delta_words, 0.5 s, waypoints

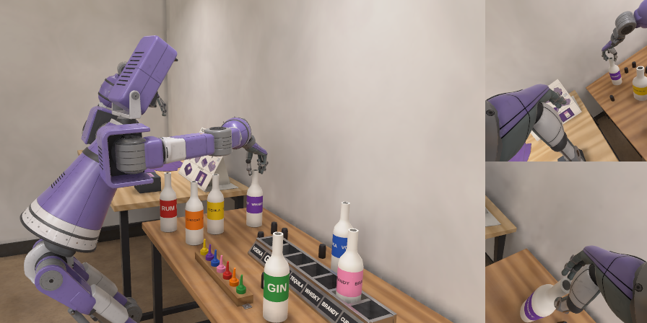R 63 458 1865, 0 100 0, 76 0 65, 43, tips 15 18 124, 24 76 125, 7 75 125, -10 40 66. L -409 236 2018, 0 100 0, -90 0 -44, 96, tips 15 12 123, 23 -106 124, 6 -106 125, -10 -40 66. Base. Camera 703, 0 22 98, 100 -2 0

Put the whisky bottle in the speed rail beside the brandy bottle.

R down 16 tipaway 0 close 15t500506500i500490500m500490500r500501499 L right 0t500500500i500500500m500500500r500500500 B500500500
